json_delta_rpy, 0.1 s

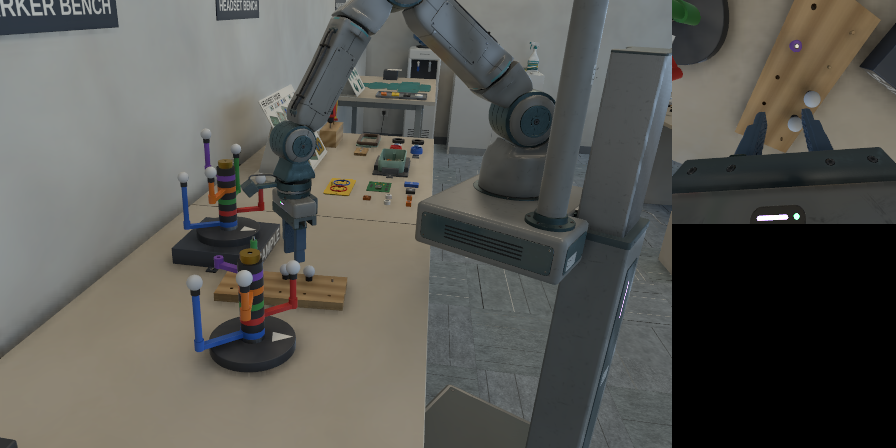R 326 415 98, -1 0 -100, 92 -39 -1, 41. Base. Camera -360 1142 563, 58 -72 -37, -77 -63 3

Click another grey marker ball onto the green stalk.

{"arm": {"position": {"x": 10.9, "y": -4.0, "z": -5.6}}}
